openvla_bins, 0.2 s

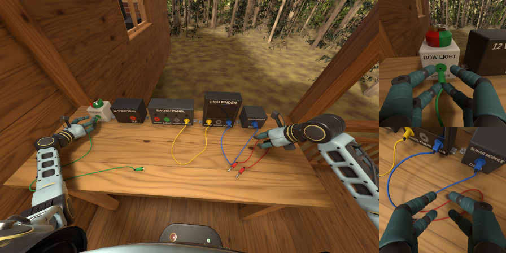R 310 57 549, -20 24 95, 92 -30 27, 20, tips 19 -18 131, 19 18 131, -19 18 131, -19 -18 131. L -545 -31 701, 14 -52 84, 99 12 -9, 23, tips 19 20 131, 19 -20 131, -19 -9 131, -19 9 132. Base. Camera 566, 0 -67 -74

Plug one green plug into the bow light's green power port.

128 128 128 128 128 128 46 128 128 128 128 128 128 128 128 128 128 128 128 128 127 129 128 128 128 53 128 128 128 128 128 128 128 128 128 128 128 128 128 128 128
